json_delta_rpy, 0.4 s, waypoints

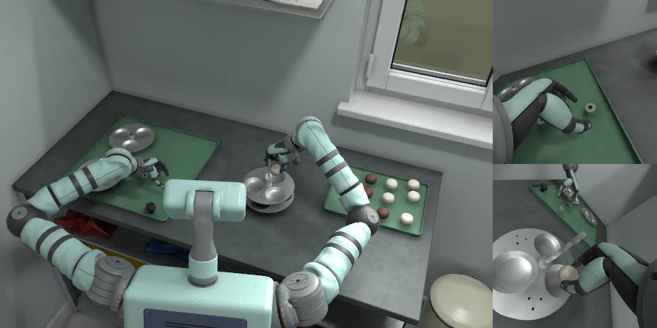R 633 -133 104, 0 0 -100, 38 92 0, 16, tips 13 19 104, 13 57 105, 5 38 53. L 592 219 54, 0 -47 -88, -100 1 0, 27, tips 13 -12 104, 13 -66 105, 6 -37 62. Base. Camera -476 -177 1155, 73 9 -68, 12 -99 0

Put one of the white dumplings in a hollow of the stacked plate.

{"right": {"position": {"x": 0.7, "y": -2.6, "z": -0.7}, "grip": 0.02, "thumb": {"thumb_x": 1.1, "thumb_y": 8.1, "thumb_z": -0.9}, "index": {"index_x": 0.9, "index_y": -7.5, "index_z": -1.8}, "middle": {"middle_x": 0.0, "middle_y": 0.1, "middle_z": 0.0}}, "left": {"position": {"x": 0.4, "y": -1.5, "z": 0.2}, "thumb": {"thumb_x": -0.2, "thumb_y": 0.5, "thumb_z": 0.0}, "index": {"index_x": 0.0, "index_y": -0.7, "index_z": 0.0}, "middle": {"middle_x": 0.0, "middle_y": 0.0, "middle_z": 0.1}}, "base": {"forward": 0.0, "left": 0.2, "turn_left": 0.0}}
